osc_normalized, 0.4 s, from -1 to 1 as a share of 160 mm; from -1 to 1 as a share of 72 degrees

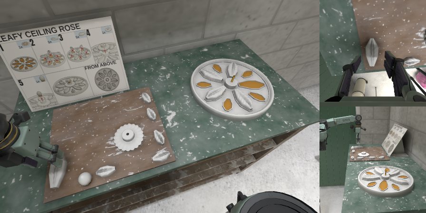R 540 431 92, -1 -1 -100, -11 -99 1, 62. Base. Camera 296 145 553, 57 -15 -80, -29 -96 -2

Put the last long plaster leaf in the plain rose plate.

[-0.004, 0.010, -0.028, 0.001, -0.003, -0.001, -0.04, 0.000, 0.000, 0.000]
